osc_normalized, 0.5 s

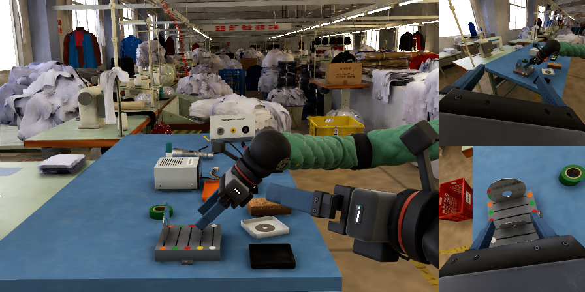R 907 -101 73, 70 9 -71, 12 -99 0, 76. L 700 280 255, 70 -71 -7, -70 -66 -28, 110. Camera 737 791 432, 14 -97 -22, -99 -14 -2

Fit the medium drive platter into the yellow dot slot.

[-0.312, -0.040, 0.392, 0.001, -0.003, 0.001, -0.39, -0.002, 0.001, 0.001, 0.000, 0.000, 0.000, -1.00]
